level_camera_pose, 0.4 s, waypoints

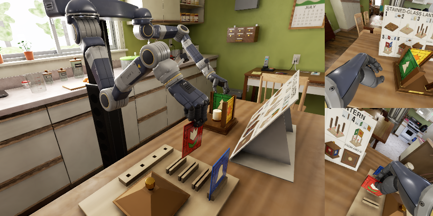R 95 257 495, 12 99 13, 74 0 -67, 0, tips 14 38 123, 21 51 125, 2 50 124, -10 40 61, -19 35 59. L 314 341 974, -19 73 -65, -96 0 28, 16, tips 15 -31 124, 21 -62 126, 4 -62 125, -12 -63 122, -28 -65 109. Base. Camera 439, -2 39 92, 100 5 0
R524564374512599513574500433000t500500500i500500500m500500500r500500500l500500500 L578585493481573435404500528016t500500500i500500500m500500500r500500500l500500500 B500500500

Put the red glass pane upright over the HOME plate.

R541552403514598511576497435000t504524489i499486494m503490494l501500500 L579585494481573435404500528016
